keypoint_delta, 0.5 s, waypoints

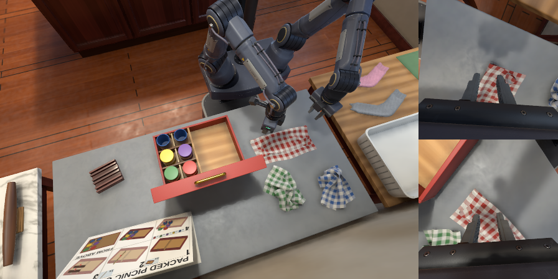R 227 808 383, 0 100 1, 39 -1 92, 30. L 444 812 449, 0 100 0, 55 0 -83, 30. Base. Camera 1730, -2 93 38, 100 2 0

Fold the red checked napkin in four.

R475533486528500495473500501 L487571480489500494513500505 B500500500
